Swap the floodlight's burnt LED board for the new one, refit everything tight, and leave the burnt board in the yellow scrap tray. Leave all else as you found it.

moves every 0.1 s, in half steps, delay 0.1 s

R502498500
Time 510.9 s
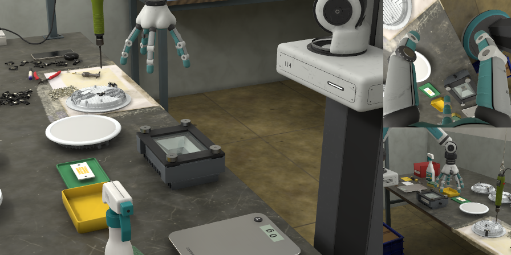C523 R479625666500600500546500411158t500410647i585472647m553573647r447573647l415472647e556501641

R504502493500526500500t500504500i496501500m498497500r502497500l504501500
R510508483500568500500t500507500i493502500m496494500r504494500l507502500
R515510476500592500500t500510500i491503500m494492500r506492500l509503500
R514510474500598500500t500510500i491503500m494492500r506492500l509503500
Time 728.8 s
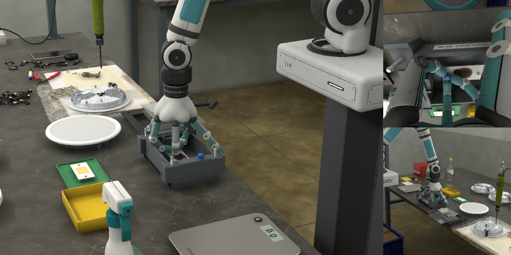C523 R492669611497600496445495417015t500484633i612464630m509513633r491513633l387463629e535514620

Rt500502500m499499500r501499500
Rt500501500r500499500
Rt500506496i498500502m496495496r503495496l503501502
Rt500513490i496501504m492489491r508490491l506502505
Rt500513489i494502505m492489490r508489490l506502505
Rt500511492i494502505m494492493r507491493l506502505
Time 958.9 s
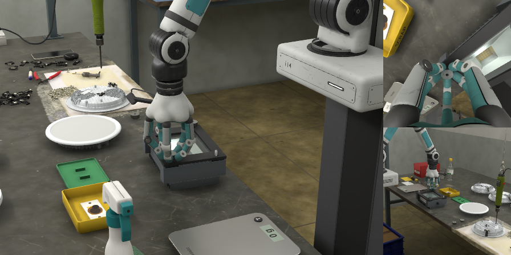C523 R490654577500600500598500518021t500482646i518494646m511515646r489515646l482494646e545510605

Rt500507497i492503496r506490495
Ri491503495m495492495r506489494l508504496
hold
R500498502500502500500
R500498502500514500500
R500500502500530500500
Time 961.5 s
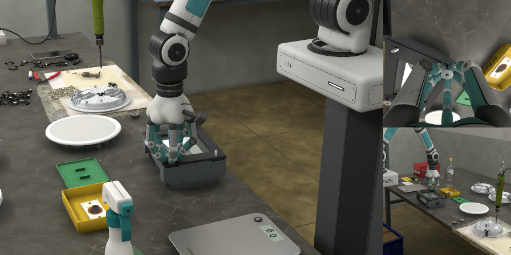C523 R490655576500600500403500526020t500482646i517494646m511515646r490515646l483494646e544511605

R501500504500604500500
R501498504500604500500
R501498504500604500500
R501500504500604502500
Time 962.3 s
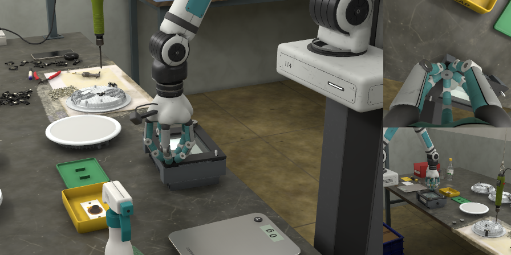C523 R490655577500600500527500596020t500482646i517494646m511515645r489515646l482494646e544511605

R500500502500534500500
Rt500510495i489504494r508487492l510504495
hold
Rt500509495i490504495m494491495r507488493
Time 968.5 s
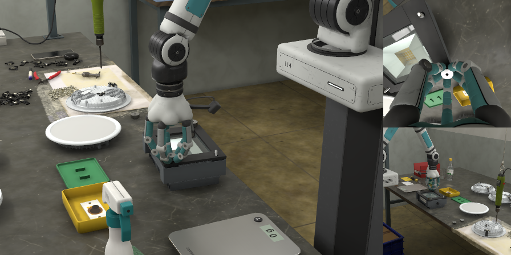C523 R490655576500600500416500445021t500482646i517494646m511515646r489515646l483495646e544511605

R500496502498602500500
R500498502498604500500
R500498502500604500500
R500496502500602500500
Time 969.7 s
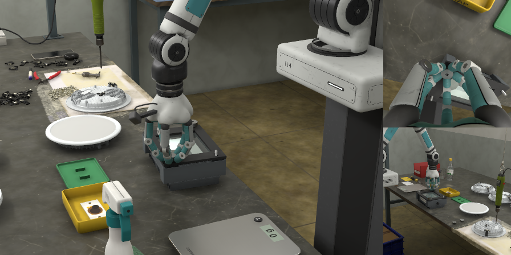C523 R490655576500600500529500596021t500482646i517494646m511515646r489515646l483494647e544511605

R502496501500530500500m493491494l515502492
Rt500507496i489504494m494492495r507492494l513501493
Rt500505498i491503496m495495497r505494496l510501495
Rt500505497i491503495
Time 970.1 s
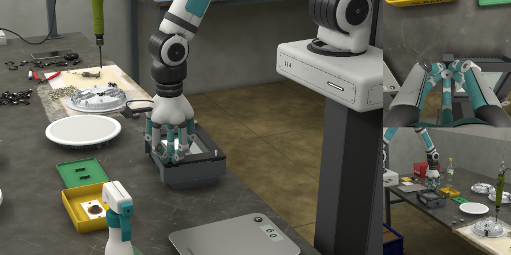C523 R490655576500600500557500582021t500481646i517494647m511515646r489515646l483494646e544511605

hold
Rm495494496
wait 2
Rt500504499i494502497m496496498r503496498l507501497
R500496502498498500500t500501499i498500499m499499499r501499499l502500499
R500496502498488500500t500499500i501500500m500501500r500501500l499500500
R500496502500472500500m500501500r500501500
R500496502500440500500t500499500i501500500m501501500r500501500l499500500
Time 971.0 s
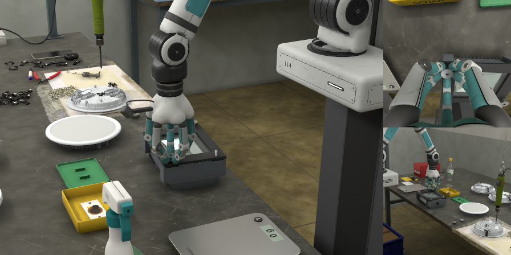C523 R490655576500600500554500584024t500480646i519494647m512516646r488516646l482494647e544510605

R500498502500412500500t500499500r500501500
R501498504500400500500t500496500i503498500m502503500r498503500l496499500
R503498503500396500500t500497500
R502498501500396500500i504498500m502502500l496499500
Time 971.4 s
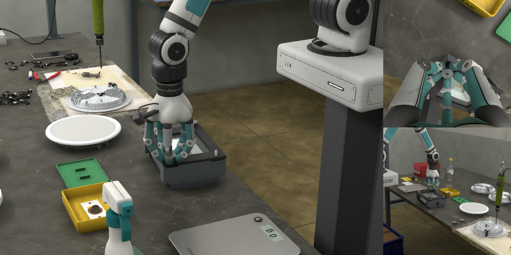C523 R490655576500600500498500600027t500478646i520494647m513517646r488517647l480493647e544510605

R500500502500396500500t500499500m501501500
R500500502500396500500t500499500m501501500r499501500
R500498502500396500500
R500498502500396500500
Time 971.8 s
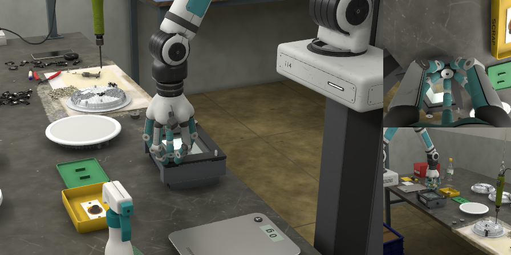C523 R490655577500600501435500576032t500476646i523492647m514519646r486519647l477492647e544510605

R500498502500396498500
R500498502500396498500
R500498502498396500500
R501498504498396500500
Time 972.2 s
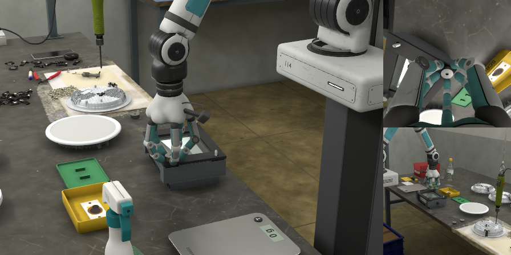C523 R490655576500600500400500497033t500476646i524492647m515520646r485520647l476492647e544510605

R501498504500396500500
R500498502500396500500
R502498500500396500500
R502498501500396500500
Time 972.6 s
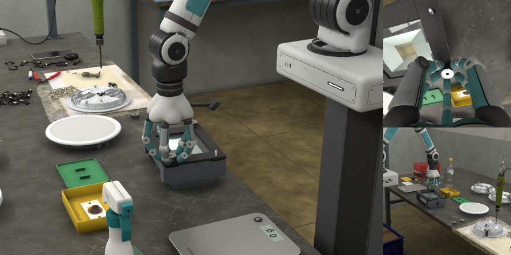C523 R490655577500600500432500427034t500476646i524492647m515520646r485520647l476492647e544510605

R500498502500396500500
R500498502500396500500
R500500502500396500500
R500500502500396500500
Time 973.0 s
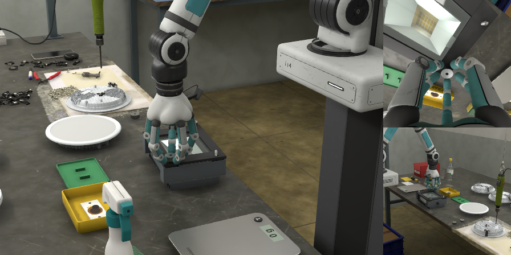C523 R490655576500600500504500400034t500476646i524492647m515520646r485520647l476492647e544510605

R500498502500396500500
R500498502500396500500
R500498502498396500500
R502498501498396500500
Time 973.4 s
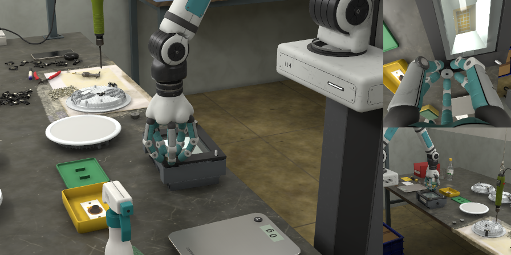C523 R490655576500600500574500433034t500476646i524492647m515520646r485520647l476492647e544511605

R503498503500396500500
R500498502500396500500
R500498502500426500500
R500498502500470500500
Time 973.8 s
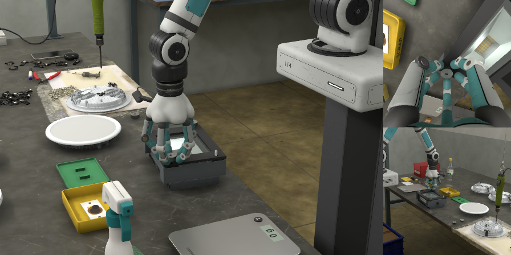C523 R490655576500600500600500505034t500476646i524492647m515520646r485520647l476492647e544510605

hold
hold
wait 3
R501500504
hold
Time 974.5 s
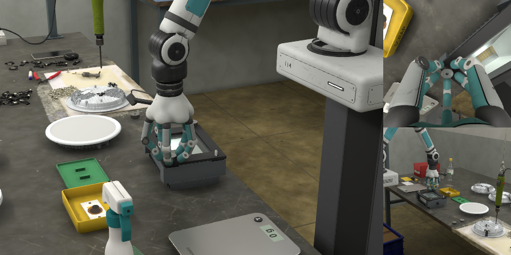C523 R490655576500600500598500518034t500476646i524492647m515520646r485520647l476492647e544510605

hold
Ri499501500r501499500l501501500
Rt500503501i495502500m498497500r503497500l505502500
R500498502500502500500t500504501m497496500r503496500l506502500
R500498502500506500500t500505500i494502500r503496500l506502500
R500498502498522500500t500506500i495502500m497496500r503495500l505502500
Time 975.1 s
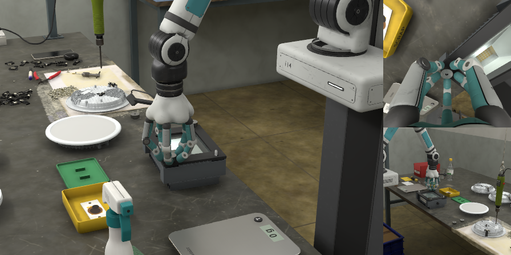C523 R490655577500600500598500518029t500478647i521493647m513518647r487518647l480494647e544511605

R500498502498540500500m497496500l501500499
R501500504500568500500t500503498i495501497m498497498r502496497l506501496
R501500504500592500500t500506496i491503494m495494495r505492494l511503494
R500500502500600500500t500507495i490503493m495493494r506490493l513503493
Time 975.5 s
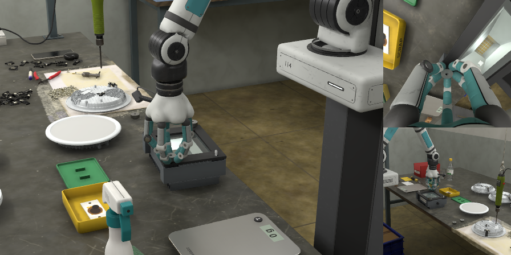C523 R490655577500600500599500486022t500481648i518494648m511515647r489516648l481494647e544510605

R500498502500602500500t500508495i488504493m494492494r507489493l514504493
R500498502500602500500t500508496i487504493m493491494r507488493l514504493
R500496502500602500500t500508496
R501496504500604500500
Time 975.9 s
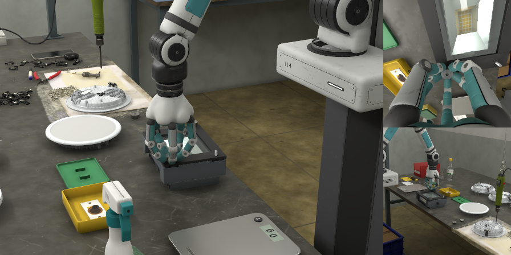C523 R490655577500600500562500421021t500482646i517495646m511515645r490516646l483495646e544511605

R501498504500604500500
R500496502500602500500
R500496502500602500500
R501498504500604500500
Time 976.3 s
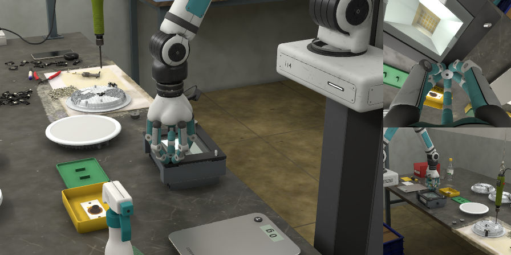C523 R490655577500600500489500401021t500482646i517495646m511515645r490516646l483495647e544511605

R501496504500604500500
R501496504500602500500r505487493
R501498504500602500500
R501498504500602500500
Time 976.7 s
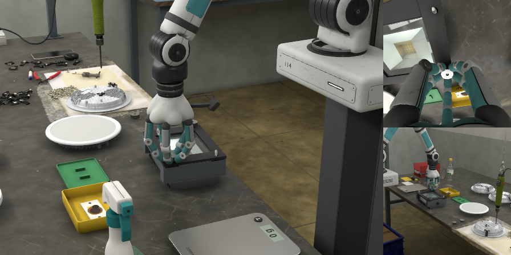C523 R490655577500600500422500438021t500482646i518495646m511515645r490516646l483495646e544511605

R501496504498602500500
R501496504498604500500
R501498504500604500500
R501498504500602500500
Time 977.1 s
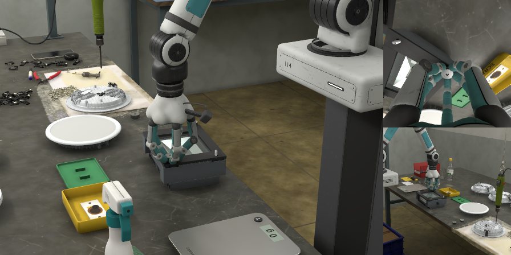C523 R490655577500600500401500511021t500482646i518495646m511515645r490515646l483495646e544511605

R501496504500602500500
R501496504500604500500
R501498504500604500500
R501498504500602500500
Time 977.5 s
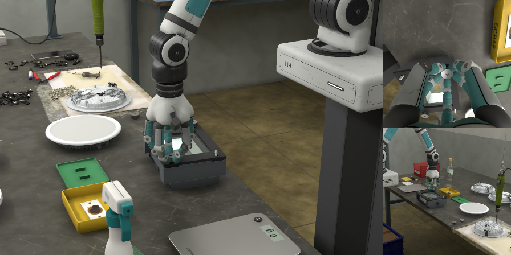C523 R490655577500600500429500571021t500482646i518495646m511515645r490515646l483494647e544511605

R501496504500602500500
R501496504500604500500
R501498504500604500500
R501498504500602502500
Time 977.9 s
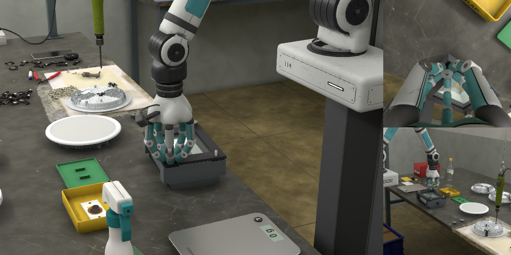C523 R490655577500600500510500600021t500481646i518494646m511514645r490515646l483494647e544511605

R501496504500572502500
R501496504500530500500
Rt500509495i487503493m494492495l513506492
hold
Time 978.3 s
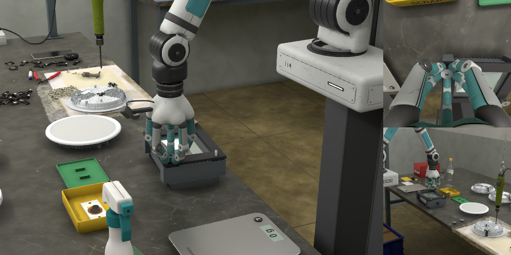C523 R490655577500600500558500582020t500481646i517495646m511514645r489515646l483494647e544511605

Rt500508496i488503494m495493496r505489494l512505493
Rt500504498i494501497m498497498r502495497l506502497
R500498502500496500500t500499500i500501500m500501500r500501500l500500501
R500498502500488500500i501500500l499500500
R500498502500478500500t500499500m500501500r500501500
R500498502500450500500i501499500m501500500
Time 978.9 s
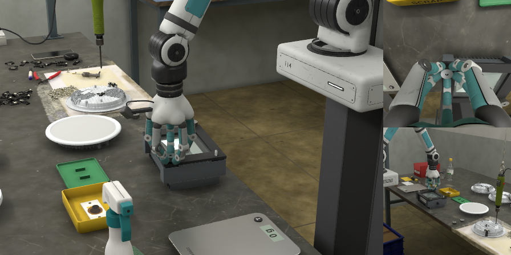C523 R490655577500600500555500584024t500480646i519494647m511516646r489516646l481493648e544511605

R503498503500418500500t500498500i502499500m502501500r499501500l499500500
R503498503500402500500t500496500i504498500m503503500r497503500l496499500
R500498502500398500500r498503500
R500498502498396500500m501501500
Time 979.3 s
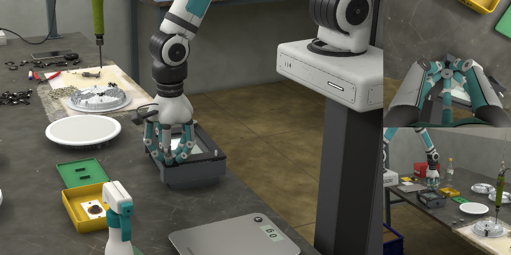C523 R490655577500600501504499600027t500478646i521493647m513517646r488517646l480493647e544511605

R500498502498396500500i502500500m501501500r499501500l498499499
R500498502500396500500i501500500r499501500l499500499
R500498502500396500500t500499500m501501501
R500498502500396500500m501501501
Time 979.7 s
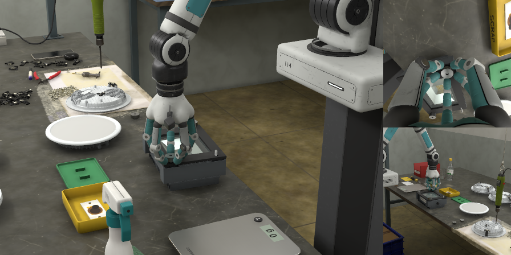C523 R490655577500600500440500580032t500476646i523492647m514519646r486520646l477492647e544510605

R500498502500396500500
R500498502500396500500m500501500
R500500502500396500500
R500500502500396500500
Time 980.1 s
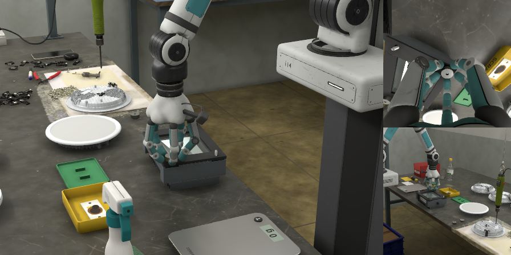C523 R490655577500600500400500503034t500475646i523492647m515520647r486520646l476492646e544510605

R500498502500396500500
R502498501500396500500
R502498501500396500500
R500498502500394500500
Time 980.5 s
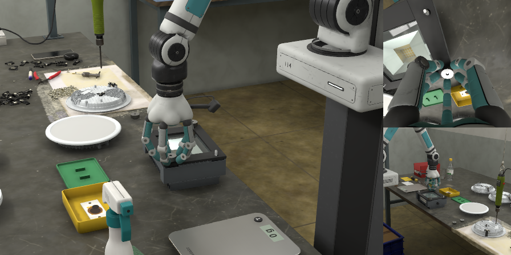C523 R490655577500600500428500431034t500475646i523492647m515520646r486520646l476492646e544511605

R500498502500394500500
R500498502500396500500
R500498502500396500500
R500498502500396500500
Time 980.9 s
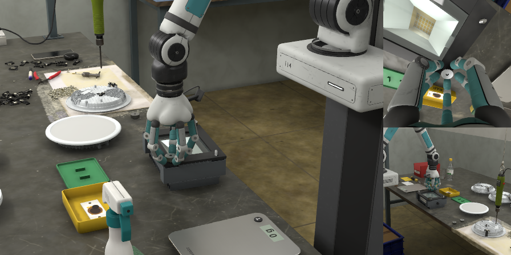C523 R490655577500600500499500400034t500475646i523492647m515520646r486520646l476492646e544511605

R501498504500396500500
R500498502500396500500
R500498502500396500500
R502498501500396500500
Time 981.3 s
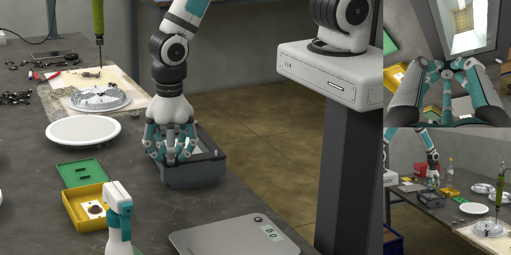C523 R490655577500600500570500429034t500475646i523492647m515520646r486520646l476492646e544511605

R502498501498396500500
R500498502498396500500
R501498504500416500500
R500500502500458500500
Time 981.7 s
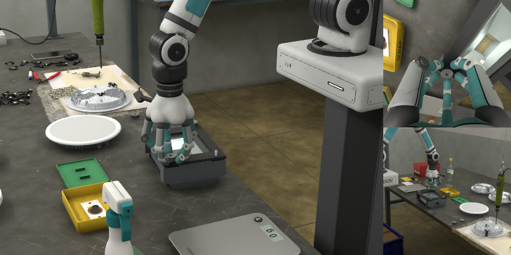C523 R490655577500600500600500500034t500475646i523492647m515520646r486520646l476492646e544511605

hold
R500498502
hold
Rt500503500i497501500m498498500r501498500l502501500
Rt500505500i495501500m497496500r503496500l504501500
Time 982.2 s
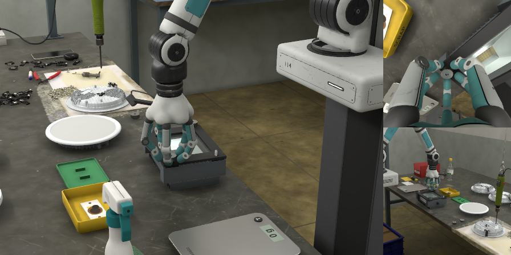C523 R490655577500600500598500518034t500475646i523492647m515520646r486520646l476492646e544511605

hold
R500498502500502500500t500505500i495502500m497496500r503496500l504501500
R500498502500512500500t500505500i495502500m497496500r503496500l504502500
R500498502500528500500m498496500r501498500l504502500
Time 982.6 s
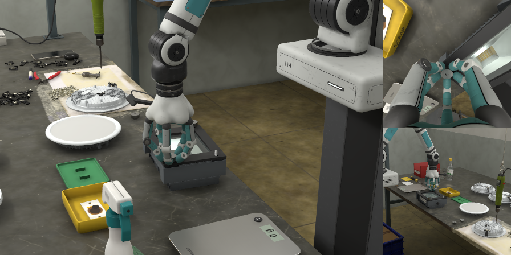C523 R490655577500600500598500518026t500479646i519493647m512517647r488517647l479493646e544511605

R500498502500552500500t500502499i497501498m498497498r502497498l502501499
R502500501500580500500t500505497i492503495m495493495r505492495l507501496
R502500501500596500500t500509495i487505492m492489492r507488492l512503493
R500498502500602500500t500510495i486505492m491489493r508488493l513503493
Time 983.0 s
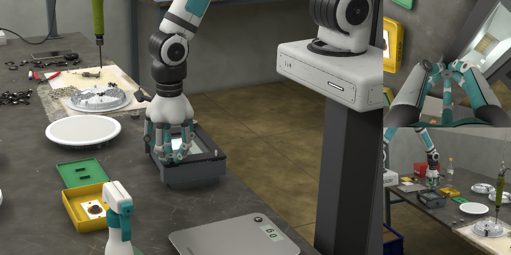C523 R490655577500600500598500479022t500481647i517494647m511515647r489516647l481494647e544511605

R500498502500602500500
R500498502500602502500t500509495r507489493
R500498502500602502500r507488493
R500498502500604500500i487506493
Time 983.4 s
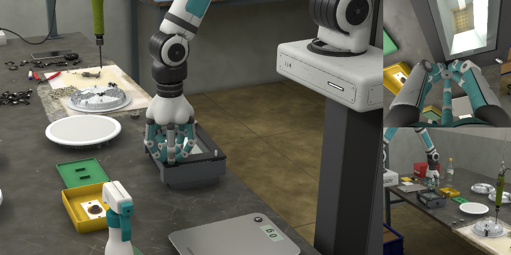C523 R490655577500600500563500423020t500482646i516494646m511515646r490515646l482494646e544511605

R500498502500604500500
R500498502500602500500
R500498502498602500500
R499498502498604500500
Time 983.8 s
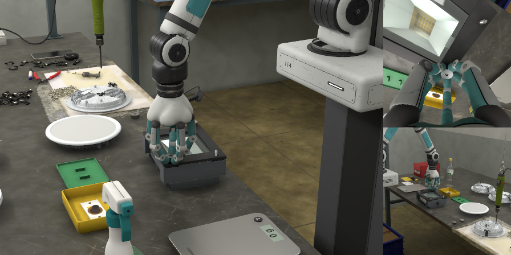C523 R490655576500600500481500402020t500482646i516494647m510515646r489515646l482494646e544511605

R499498502500604500500
R500498502500602500500
R501498504500602500500i487506492m492490493l513502493
R501498504500602500500
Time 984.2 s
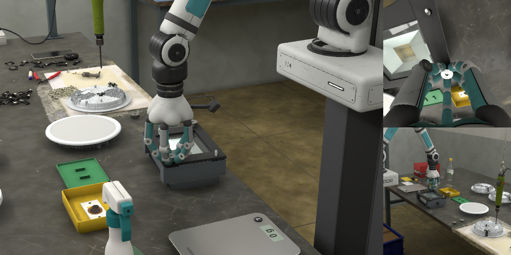C523 R490655576500600500417500444020t500482646i517494647m510515646r489515646l482494646e544511605

R501498504500602500500
R501498504500604500500
R501498504500604500500
R501498504500602500500
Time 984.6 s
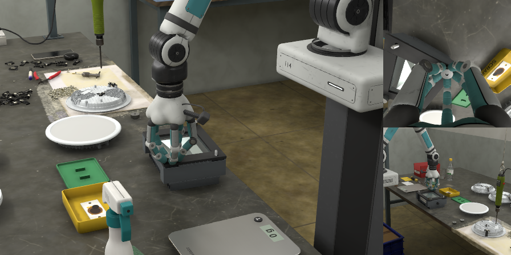C523 R490655576500600500402500518020t500482646i517494646m510515646r490515646l482494646e544511605

R501498504500602500500
R501498504500602500500
R501498504500602500500
R503498503500604500500
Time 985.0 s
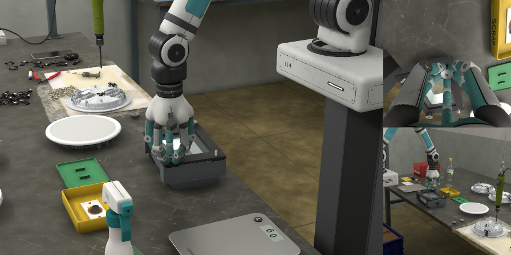C523 R490655576500600500443500582020t500482646i517494646m510515646r489515646l482494646e544511605

R503498503500604500500
R502498501500602500500
R502498501500602500500
R500498502500594500500
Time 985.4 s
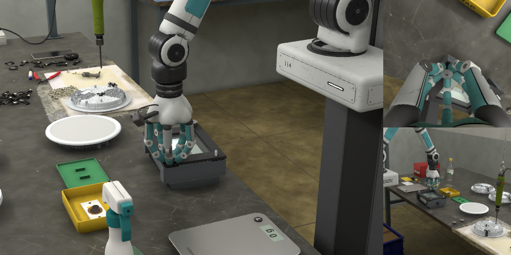C523 R490655577500600500517500599020t500482646i517494646m510515646r489515646l482494646e544511605

R500498502500556500500
hold
hold
Ri488506493m493490494r506489494l512503494
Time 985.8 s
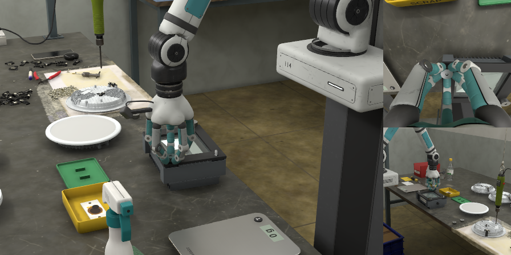C523 R490655577500600500558500582020t500482646i516494646m510515646r489515646l482494646e544511605

Rt500504498i494503497m497495497r503495497l506501497
R502498501500496500500t500499500i500499500m499500500r501500500l501500500
R502498501500488500500m500501500r500501500l499500500
R502498501500472500500t500499500i501500500
R500498502500440500500m501500499r499501499l499500499
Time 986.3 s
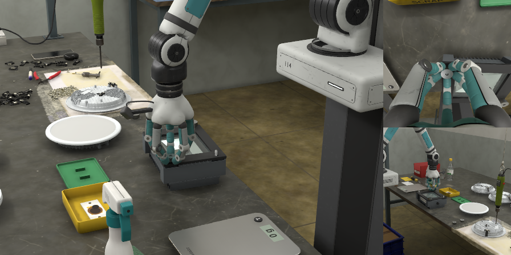C523 R490655577500600500554500584023t500480647i518494647m511516647r489516647l481493647e544511605

R500498502498412500500t500499499i501500499m501501499l498499499
R500498502498400500500t500495500i505498499m503504500r497504500l495498500
R500498502500396500500i506497499l495499501
R500498502500396500500i504498500l497500501
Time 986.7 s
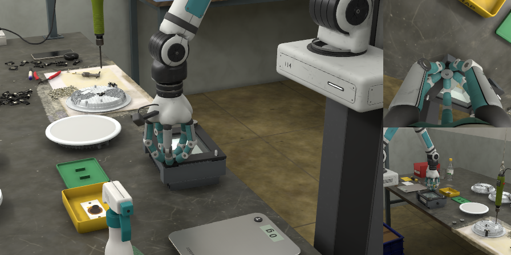C523 R490655577500600500498500600027t500478646i520494646m512518646r487517646l479493646e544511605

R500498502500396500500t500499500m502501500
R501498504500396500500
R500498502500396500500
R500500502500396500500
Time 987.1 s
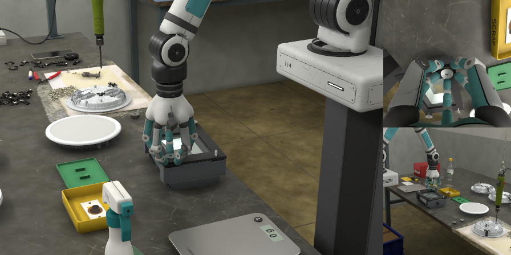C523 R490655577500600500428500569034t500475647i524492646m515520646r485520647l476492647e544511605

R500500502500396500500
R502498501500396500500
R502498501500396500500
R500498502500396498500
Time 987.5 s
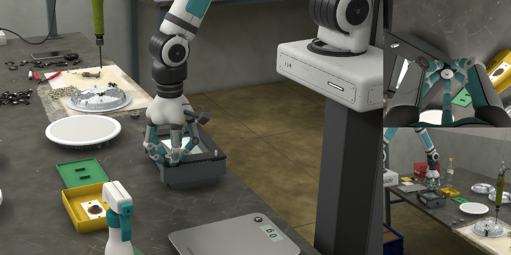C523 R490655577500600500400500497034t500475647i524492646m515520646r485520647l476492647e544511605

R500498502500396498500
R500498502500396500500
R500498502500396500500
R500498502500396500500
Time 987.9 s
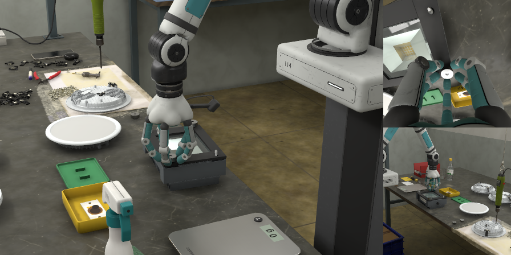C523 R490655577500600500432500427034t500475647i524492646m515520646r485520647l476492647e544511605

R500498502498396500500
R501498504500396500500
R501498504500396500500
R502498501500396500500
